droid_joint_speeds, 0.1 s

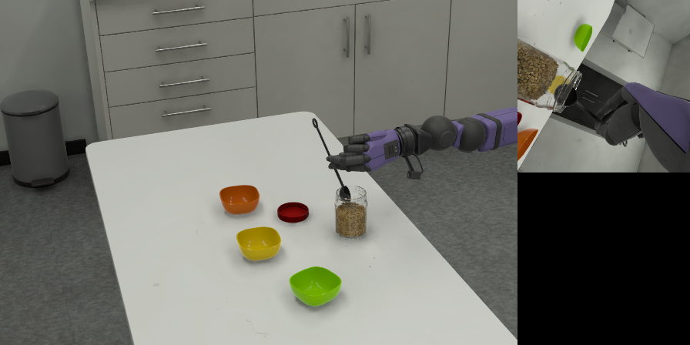R joints -17 -5 109 12 -15 -81, 554 74 168, 85 -51 -15, 53 83 15, 3, tips 15 39 122, 24 55 121, 6 58 122, -8 29 64, -17 31 57. Torso joints 234. Camera 1121 1599 971, -23 -86 -45, -96 27 -4

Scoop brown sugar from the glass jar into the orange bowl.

[-0.14, -0.03, -0.19, 0.19, 0.30, -0.05, 1.00, 0.000, 0.000, 0.000, 0.000, 0.000, 0.000, 0.000, 0.000, 0.000, 0.000, 0.000, 0.000, 0.000, 0.000, 0.000, 0.000]
